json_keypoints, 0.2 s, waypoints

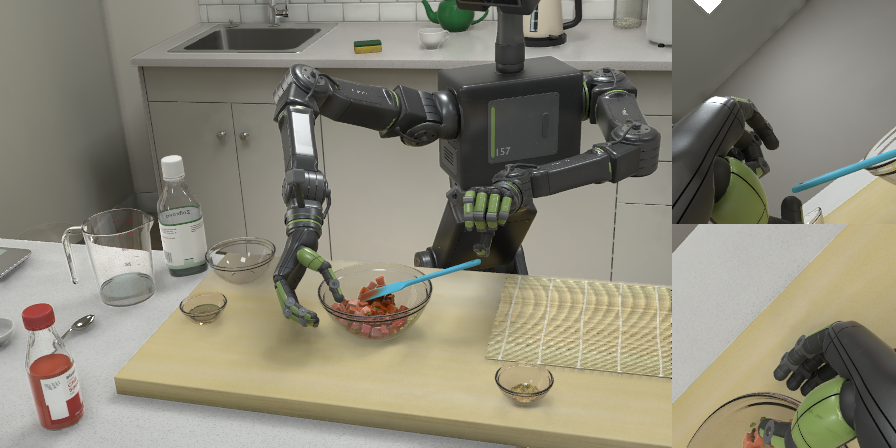R 617 -557 100, 77 42 -49, 24 -89 -40, 36, tips 15 21 124, 21 72 125, 3 71 126, -12 71 122, -29 71 110. L 596 -301 157, 74 -46 -49, -35 36 -86, 29, tips 16 -17 107, 16 -77 108, 7 -44 74, -10 -40 66, -21 -40 59. Camera 1818 -751 779, -90 17 -41, 21 97 -7
{"right": {"points": [525.1, -607.5, 158.2, 610.3, -532.1, 111.0, 623.6, -581.5, 88.9], "thumb": [14.7, 20.8, 124.5], "index": [21.0, 71.9, 125.0], "middle": [3.5, 71.1, 125.9], "ring": [-12.0, 71.5, 122.3], "little": [-28.6, 71.1, 109.9]}, "left": {"points": [507.3, -246.3, 216.3, 587.9, -292.4, 136.5, 604.8, -310.0, 178.5], "thumb": [15.7, -16.7, 106.6], "index": [16.0, -77.0, 107.7], "middle": [6.5, -43.5, 74.3], "ring": [-9.6, -40.2, 66.2], "little": [-21.1, -39.6, 59.1]}}

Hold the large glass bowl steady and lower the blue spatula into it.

{"right": {"points": [525.0, -611.9, 171.5, 609.5, -533.8, 125.6, 624.3, -588.6, 101.1], "thumb": [14.8, 18.3, 124.4], "index": [21.0, 75.1, 124.9], "middle": [4.2, 75.3, 125.3], "ring": [-12.0, 74.6, 121.5], "little": [-27.6, 78.1, 108.9]}, "left": {"points": [489.7, -233.5, 237.9, 570.2, -279.5, 158.0, 587.1, -297.2, 200.0], "thumb": [15.6, -16.3, 106.4], "index": [15.5, -77.1, 107.6], "middle": [6.5, -43.5, 74.4], "ring": [-9.7, -40.1, 65.6], "little": [-20.9, -39.6, 59.2]}}
